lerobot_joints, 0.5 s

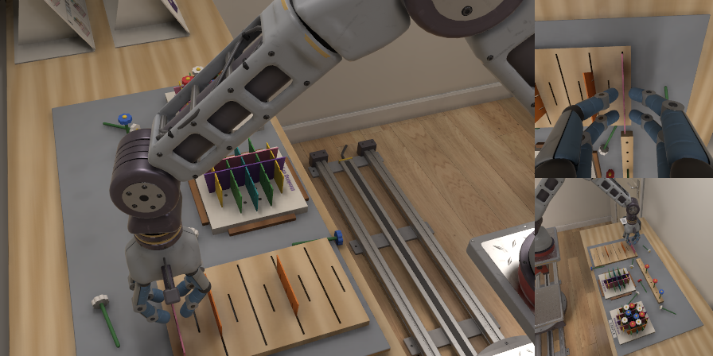R joints 15 39 96 0 45 -14, 840 -151 81, 0 0 -100, 100 -1 0, 13, tips 18 -15 146, 18 15 146, -18 15 147, -18 -15 146. Torso joints 438. Base. Camera 862 333 777, -23 -68 -70, -95 32 0
{"j1.pos": 14.8, "j2.pos": 39.1, "j3.pos": 96.3, "j4.pos": 0.1, "j5.pos": 44.6, "j6.pos": -14.3, "grip.pos": 11, "thumb_x.pos": 18.4, "thumb_y.pos": -14.7, "thumb_z.pos": 146.4, "index_x.pos": 18.4, "index_y.pos": 14.7, "index_z.pos": 146.4, "middle_x.pos": -18.4, "middle_y.pos": 15.0, "middle_z.pos": 146.7, "ring_x.pos": -18.4, "ring_y.pos": -15.0, "ring_z.pos": 146.3, "t1.pos": 437.8, "forward.pos": 0.0, "left.pos": 0.0, "turn_left.pos": 0.0}

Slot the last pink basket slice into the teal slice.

{"j1.pos": 14.9, "j2.pos": 40.7, "j3.pos": 96.8, "j4.pos": 0.1, "j5.pos": 42.4, "j6.pos": -14.9, "grip.pos": 0, "thumb_x.pos": 18.4, "thumb_y.pos": -6.0, "thumb_z.pos": 146.5, "index_x.pos": 18.4, "index_y.pos": 7.1, "index_z.pos": 146.5, "middle_x.pos": -18.4, "middle_y.pos": 6.6, "middle_z.pos": 146.8, "ring_x.pos": -18.4, "ring_y.pos": -7.4, "ring_z.pos": 146.4, "t1.pos": 437.8, "forward.pos": 0.0, "left.pos": 0.0, "turn_left.pos": 0.0}
